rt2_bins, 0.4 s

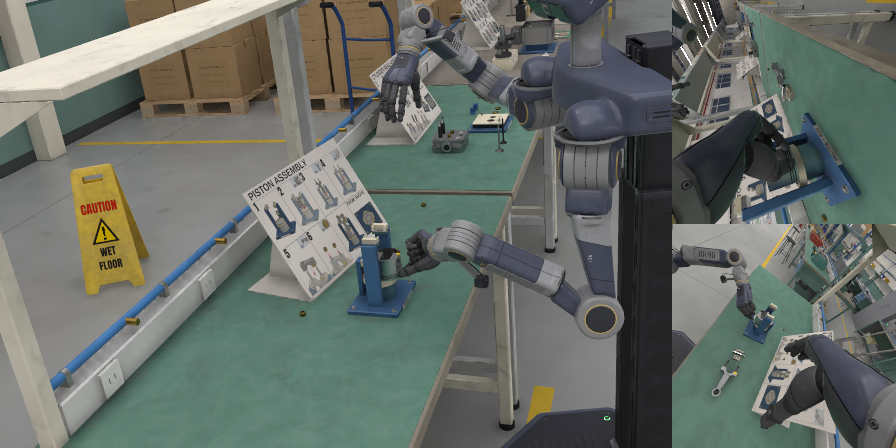R 394 -300 353, 0 0 -100, 50 87 0, 96, tips 15 -12 123, 21 106 124, 4 106 125, -13 107 122, -28 104 102. L 445 46 80, 77 -26 -58, 32 95 0, 5, tips 15 -33 125, 16 -61 126, 6 -44 75, -10 -40 66, -21 -39 60. Base. Camera 466 1600 874, 7 -92 -39, -99 -2 -13

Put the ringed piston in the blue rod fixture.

0 128 128 128 128 128 128 0 128 128 128 128 128 128 128 128 128 128 128 128 128 128 128 138 125 128 128 128 128 242 128 128 128 128 128 128 128 128 128 128 128 128 128 128 128 128 128 128
